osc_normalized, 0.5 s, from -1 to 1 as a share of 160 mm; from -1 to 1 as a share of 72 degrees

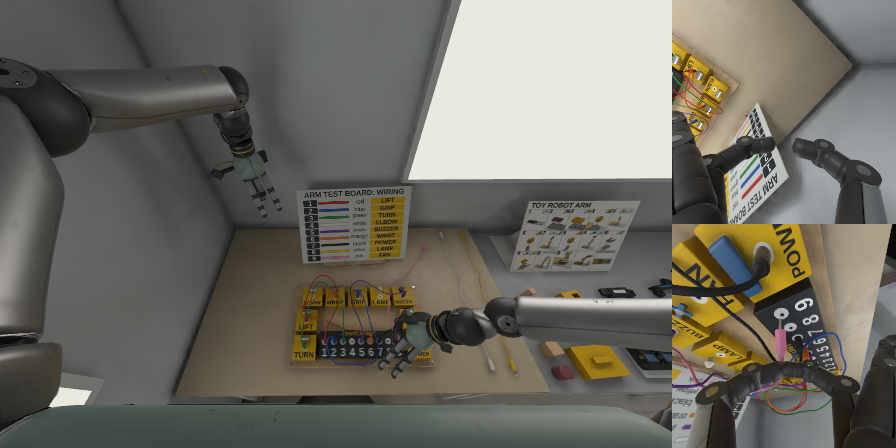R 328 -171 91, 18 48 -86, -93 37 2, 0, tips 0 -10 129, 23 103 129, 0 4 131, -23 103 129. L 658 239 340, 0 -1 -100, 82 57 0, 16, tips 0 18 129, 23 -103 129, 0 -16 131, -23 -103 129. Base. Head 0 49. Camera 133 -1 803, 66 0 -75, 0 -100 0

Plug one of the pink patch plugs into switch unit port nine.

[0.015, 0.041, -0.081, 0.024, 0.012, -0.007, 1.00, 0.000, 0.000, 0.000, 0.000, 0.000, 0.000, 0.000, 0.000, 0.000, 0.000, 0.000, 0.000, 0.002, 0.000, -0.002, 0.000, 0.000, 0.000, 0.74, 0.000, 0.000, 0.000, 0.000, 0.000, 0.000, 0.000, 0.000, 0.000, 0.000, 0.000, 0.000, 0.000, 0.000, 0.000, 0.000, 0.000]
